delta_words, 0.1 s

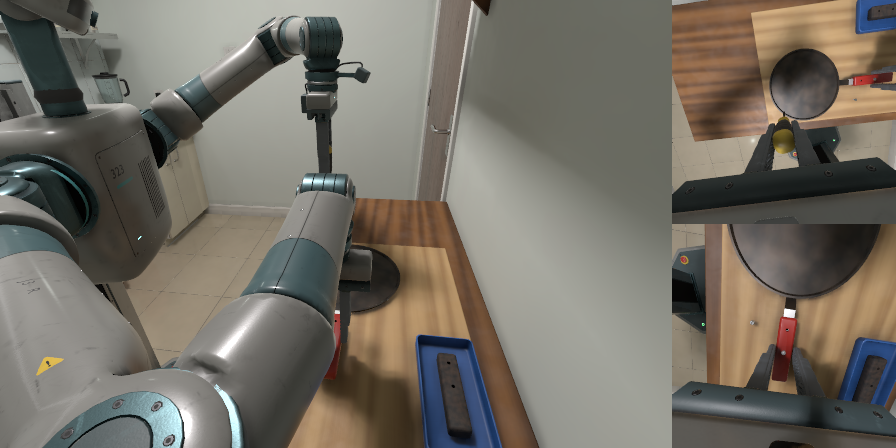R -17 438 388, 0 100 -1, 99 0 -14, 32. L -30 240 704, 0 100 0, -12 0 -99, 29. Base. Camera 505, -1 49 87, 100 2 0

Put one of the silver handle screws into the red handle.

R left 2 up 7 away 1 L right 0 close 29 B500500500
